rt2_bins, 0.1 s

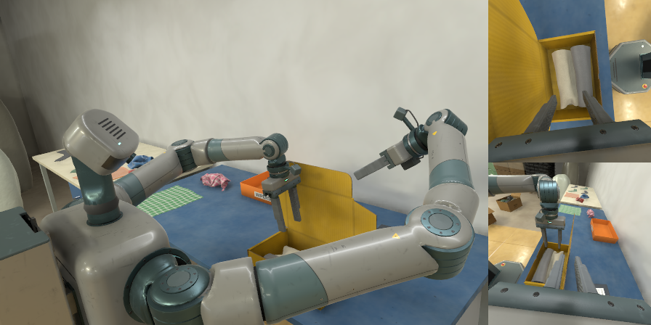R 726 -159 362, -1 82 -58, 100 2 0, 25. L 630 48 179, 6 -10 -99, -100 -2 -6, 65. Base. Camera -156 -707 751, 61 73 -31, 74 -66 -11

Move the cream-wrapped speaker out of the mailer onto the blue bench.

0 128 128 128 128 128 128 205 131 123 119 132 126 127 126 128 128 128
